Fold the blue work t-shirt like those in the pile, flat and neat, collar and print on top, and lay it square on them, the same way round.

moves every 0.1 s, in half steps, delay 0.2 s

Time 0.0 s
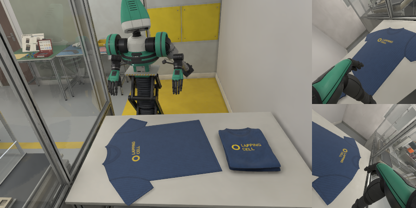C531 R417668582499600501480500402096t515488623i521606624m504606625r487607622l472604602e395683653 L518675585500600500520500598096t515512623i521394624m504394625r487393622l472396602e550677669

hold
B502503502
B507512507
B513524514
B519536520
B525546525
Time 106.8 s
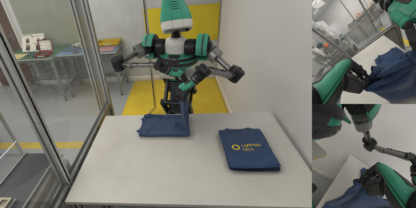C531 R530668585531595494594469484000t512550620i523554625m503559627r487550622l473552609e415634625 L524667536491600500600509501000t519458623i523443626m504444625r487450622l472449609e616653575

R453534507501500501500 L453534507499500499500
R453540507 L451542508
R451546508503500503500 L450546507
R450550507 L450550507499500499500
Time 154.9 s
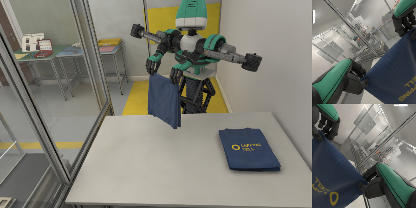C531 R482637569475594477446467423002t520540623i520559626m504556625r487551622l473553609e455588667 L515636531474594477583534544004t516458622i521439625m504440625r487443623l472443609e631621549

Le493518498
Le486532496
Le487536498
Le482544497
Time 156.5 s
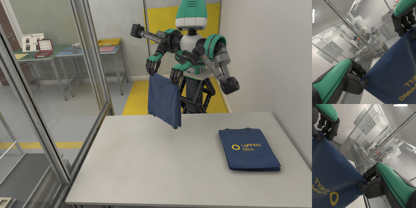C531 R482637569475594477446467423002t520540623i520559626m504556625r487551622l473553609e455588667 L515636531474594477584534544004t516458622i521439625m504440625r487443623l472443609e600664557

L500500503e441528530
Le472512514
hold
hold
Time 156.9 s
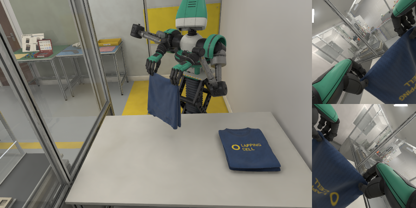C531 R482637569475594477446467423002t520540623i520559626m504556625r487551622l473553609e455589667 L515636531474594477584533544004t516458622i521439625m504440625r487443623l472443609e589671563

hold
hold
hold
hold
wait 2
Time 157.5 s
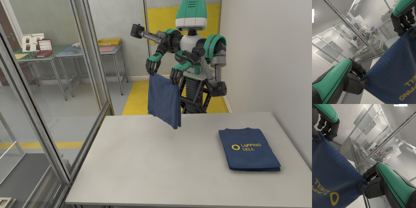C531 R482637569474594477446467423002t520540623i520559626m504556625r487551622l473553609e455589667 L515636531474594477584533544004t516458622i521439625m504440625r487443623l472443609e589671563

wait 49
B500500501
B500500509
B500500520
B500500533
B500500544
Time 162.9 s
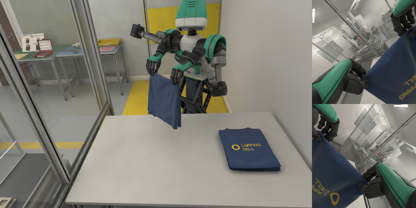C531 R484637567475594476448467421002t520540623i520559626m504556625r487551622l473553609e455589664 L518636530475594476582533546004t516458622i521439625m504440625r487443623l472443609e591671563

Rt498520492 B500500554
B500500563
Ri501482494 B500500570
Rt498520491m501493497r500499500l500499500 B500500576
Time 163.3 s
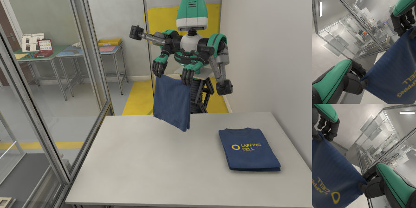C531 R498637557479594473460467415002t520541623i519560626m504556625r487551622l473553609e455589649 L537636526479594473575533557004t516458622i521439625m504440625r487443623l472443609e604671569

B500500581
Rt497521491i498481493m501492497r500498499 B500500583
Rl500499500 B500500583
B500500582
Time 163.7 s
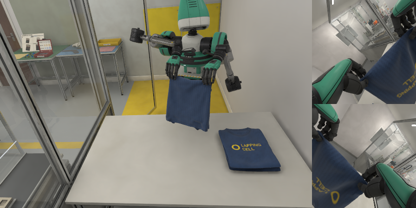C531 R522637546485594469480467408002t522540623i522559627m504556625r487551622l473552609e459589626 L567636524485594469560533573004t515458622i521439625m504440625r487443623l472443609e622671581

Rm500492496r501498500 B500500579
Rt496522490l500499500 B500500573
B500500566
B500500558
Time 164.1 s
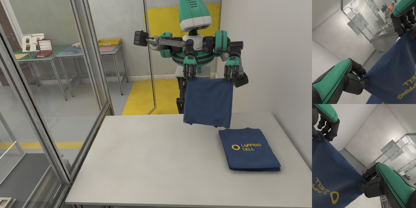C531 R544637540492594467499467406002t522540623i522559627m504555625r487549622l473551609e466589609 L593636528492594467545533583004t515458622i521439625m504440625r487443623l472443609e634671593

B500500549
B500500538
B500500526
B500500514
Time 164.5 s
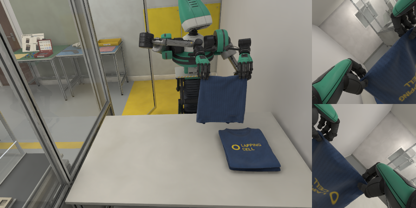C531 R564637539497594466515467407001t522540623i521559627m504554625r488549622l472550609e477589591 L614636535497594466530534589004t515458622i521440625m504440625r487443623l472443609e645671609

B500504505
B499513500
B498525499
B498536499
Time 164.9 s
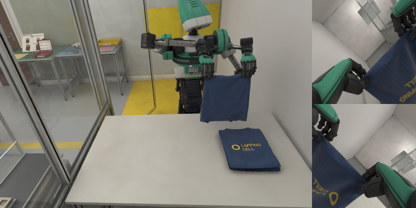C531 R568637540499594466517467407001t522540623i521559627m504554625r488549622l472550609e481589589 L618636537499594466528533590004t515458622i521440625m504440625r487443623l472443609e648671611

B498542500
B498543500
B498539500
B498531500
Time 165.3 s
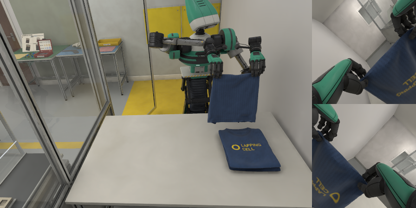C531 R586637541498594466518467407001t522540623i521559627m504554625r488549622l472550609e496589591 L636636538498594466528534590004t515458622i521440625m504440625r487443623l472443609e664671612

B499519500
hold
hold
hold
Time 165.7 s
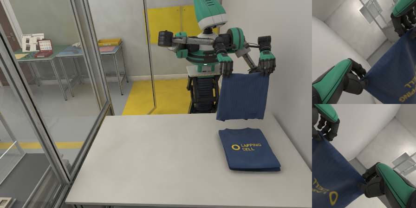C531 R595636542498594466517467407001t522540623i521559627m504554625r488549622l472550609e505589591 L645636539498594466528534590004t515458622i521440625m504440625r487443623l472443609e673671612

hold
hold
hold
hold
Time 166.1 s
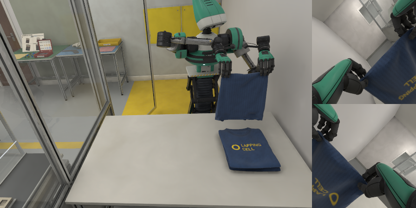C531 R593637541498594466517467407001t522540623i521559627m504554625r488549622l472550609e505589591 L643636538498594466528533590004t515458622i521440625m504440625r487443623l472443609e673671612

hold
hold
hold
hold
